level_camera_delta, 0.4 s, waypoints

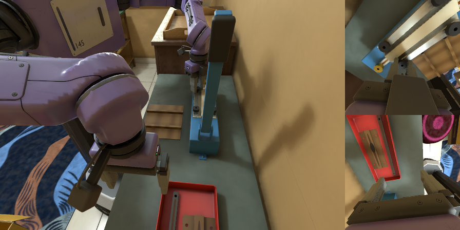R -81 328 170, 0 100 0, -99 0 12, 94. L 85 423 629, 0 100 0, -84 0 -54, 23. Base. Camera 524, -3 67 74, 100 4 0

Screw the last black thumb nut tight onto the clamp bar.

R500500500 L500500500500612500477 B500500500
